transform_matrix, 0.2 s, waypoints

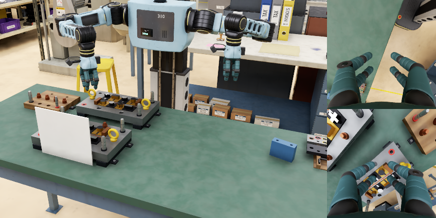R 497 -145 155, 1 0 -100, -66 -75 -1, 27, tips 18 -21 131, 19 22 131, -19 21 131, -19 -21 131. L 308 423 219, 0 0 -100, -95 -30 0, 38, tips 19 27 131, 19 -27 131, -19 -27 131, -19 28 131. Base. Camera 1655 651 717, -84 -33 -44, -37 93 1
right matrix: 0.751 -0.660 0.011 0.497 -0.660 -0.751 0.004 -0.145 0.006 -0.011 -1.000 0.155; gripper: 0.027; thumb: 0.018 -0.021 0.131; index: 0.019 0.022 0.131; middle: -0.019 0.021 0.131; ring: -0.019 -0.021 0.131
left matrix: 0.303 -0.953 0.000 0.308 -0.953 -0.303 0.004 0.423 -0.004 -0.002 -1.000 0.219; gripper: 0.038; thumb: 0.019 0.027 0.131; index: 0.019 -0.027 0.131; middle: -0.019 -0.027 0.131; ring: -0.019 0.028 0.131
base: 0.000 0.000 0.000

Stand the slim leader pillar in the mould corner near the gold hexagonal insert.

right matrix: 0.570 -0.821 0.004 0.511 -0.821 -0.570 0.000 -0.273 0.003 -0.003 -1.000 0.151
left matrix: 0.297 -0.955 0.001 0.308 -0.955 -0.297 0.006 0.423 -0.006 -0.003 -1.000 0.218; gripper: 0.039; index: 0.019 -0.028 0.132
base: -0.001 -0.001 0.000
